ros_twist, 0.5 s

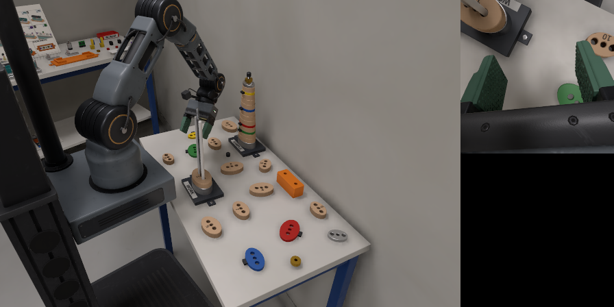R 365 82 138, -64 -29 -71, -41 91 0, 73. Base. Camera -155 -781 723, 51 65 -56, 79 -62 0

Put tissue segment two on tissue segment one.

twist: {linear: {x: 0.070, y: 0.076, z: 0.024}, angular: {x: 0.06, y: -0.23, z: -0.66}}
gripper: {position: 0.073}
cmd_vel: {linear: {x: 0.000, y: 0.000}, angular: {z: 0.000}}
